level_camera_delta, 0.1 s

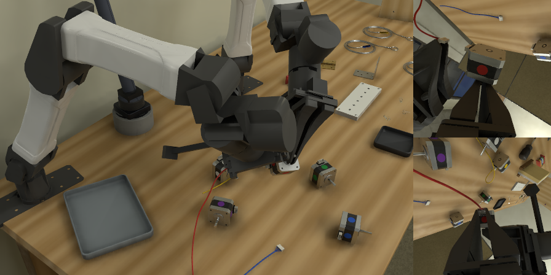R 71 504 595, 48 70 53, -14 -54 83, 13. L 149 496 599, -8 52 -85, 94 33 12, 4. Camera 651, 0 60 80, 100 0 0

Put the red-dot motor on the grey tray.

R501501504501500501496 L500496499497503496496
